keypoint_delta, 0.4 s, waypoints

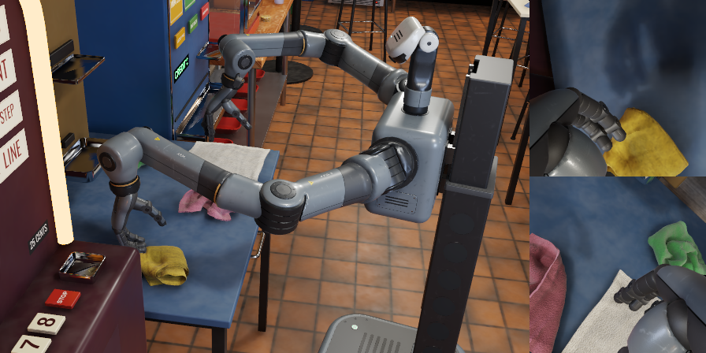R -78 775 1673, 37 93 -5, -92 37 13, 96, tips 17 -13 122, 29 102 125, 6 107 124, -18 107 121. L -236 826 1223, 65 73 21, 69 -69 23, 50, tips 17 -13 124, 27 -80 125, 6 -80 124, -16 -80 121. Base. Camera 1705, 2 48 88, 100 -3 0

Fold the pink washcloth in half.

R500500500t500500500i500504498m500500500r500500500 L567445594475544457460516476t500500500i500499500m500500500r500500500 B500500500
